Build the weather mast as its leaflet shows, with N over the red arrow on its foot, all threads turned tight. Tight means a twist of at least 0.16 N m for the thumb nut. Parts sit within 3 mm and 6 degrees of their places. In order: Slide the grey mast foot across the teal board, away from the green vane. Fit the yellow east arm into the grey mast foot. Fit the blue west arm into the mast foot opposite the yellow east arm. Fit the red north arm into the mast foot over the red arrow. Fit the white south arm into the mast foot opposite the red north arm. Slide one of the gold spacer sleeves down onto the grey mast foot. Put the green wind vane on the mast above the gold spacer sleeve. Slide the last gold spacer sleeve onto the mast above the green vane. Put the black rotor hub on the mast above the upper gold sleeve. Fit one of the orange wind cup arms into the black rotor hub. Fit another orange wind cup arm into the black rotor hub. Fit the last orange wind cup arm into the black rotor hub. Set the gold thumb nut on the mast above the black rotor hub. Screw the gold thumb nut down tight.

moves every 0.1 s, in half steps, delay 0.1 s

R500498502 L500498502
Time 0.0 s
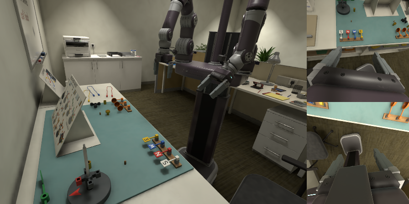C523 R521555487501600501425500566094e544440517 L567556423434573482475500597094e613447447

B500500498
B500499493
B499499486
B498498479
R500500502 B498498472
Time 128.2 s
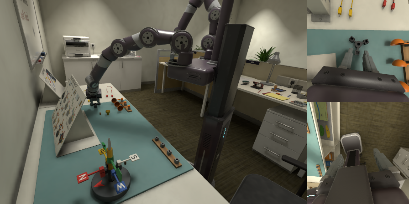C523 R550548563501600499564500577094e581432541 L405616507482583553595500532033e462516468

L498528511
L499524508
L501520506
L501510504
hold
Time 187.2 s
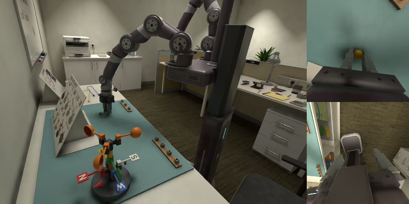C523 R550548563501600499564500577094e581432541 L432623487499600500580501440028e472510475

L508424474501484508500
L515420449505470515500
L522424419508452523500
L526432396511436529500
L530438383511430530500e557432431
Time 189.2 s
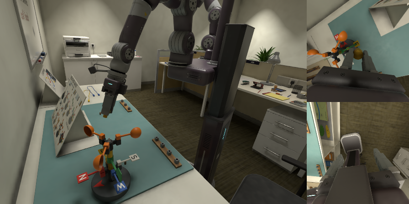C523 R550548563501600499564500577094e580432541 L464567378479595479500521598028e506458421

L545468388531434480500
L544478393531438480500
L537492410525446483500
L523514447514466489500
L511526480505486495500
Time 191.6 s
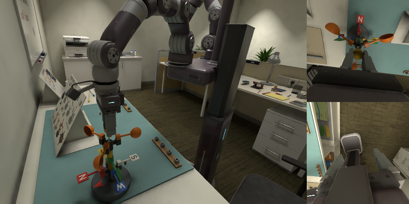C523 R550548563501600499564500577094e580432541 L472570354501600500453500588028e503471401

L498508502
L500508502
L502508502
L502510502
L502514502
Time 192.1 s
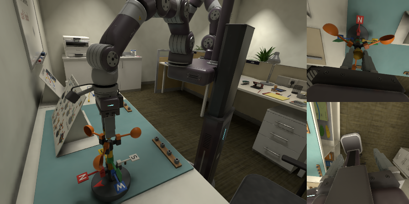C523 R550548563501600499564500577094e580432541 L471571354500600500453500588028e502473400

L500498500
L502498502
hold
L502498502
hold
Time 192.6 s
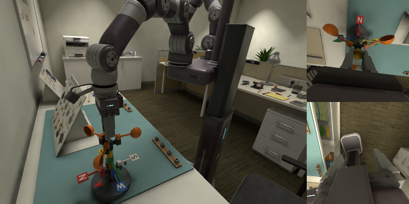C523 R550548562501600500564500577094e580432541 L471571354501600500453500588028e502473400

hold
L502498502
L502494502
L502492502500498498500
L502496502
L500502502
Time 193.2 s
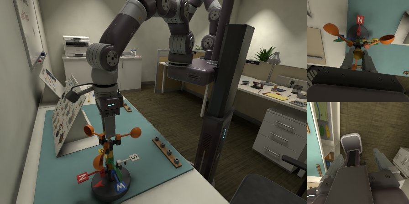C523 R550548563501600500564500577094e580432541 L471571354501600500452501588028e502472401

L500506502
L500506502
L500508502
L500508502
L500508502
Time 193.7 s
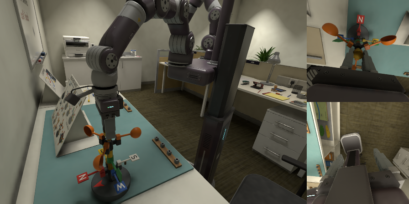C523 R550548563501600499564500577094e580432541 L471573354502600500452501588028e502474400

L500506502500500500500
hold
hold
L500498502
hold
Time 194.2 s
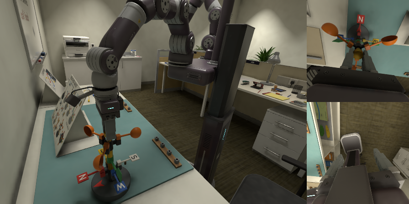C523 R550548563501600499564500577094e580432541 L472573354502600500452501588028e501474400

hold
hold
hold
hold
L498498502498500502507
L498498502496506503500
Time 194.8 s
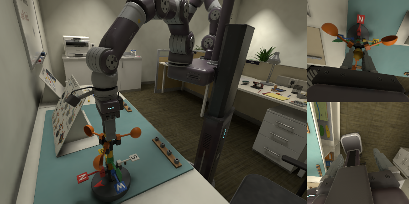C523 R550548563501600499564500577094e580432541 L472573354502600500452501588028e502474400

L498498502498534502500
L498498502500568502500
L498498502500594500500
L496498503500606500500
L497498505502612500500
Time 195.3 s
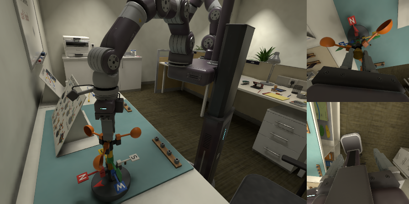C523 R550548563501600500564500577094e580432541 L472573354501600499502501600029e502474400

L497498505502614500500
L497500505502612500500
L499500506502612500500
L499500506502614500500
L499500506502614498500
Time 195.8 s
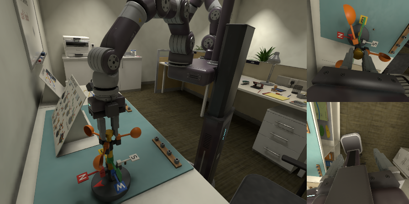C523 R550548562501600500564500577094e580432541 L471573353500600498586501550029e502473400

L499500508502612498500
L499500508502614498500
L501500508504614497500
L501500508504612497500
L503500508502612498500
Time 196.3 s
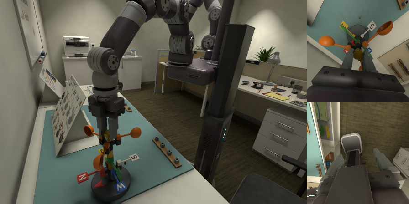C523 R550548562501600500564500577094e580432541 L471573353500600498588500452029e502473400

L503500508502612498500
L503500508502614498500
L503498508502614498500
L505498505500614498500
L505498505500614498500
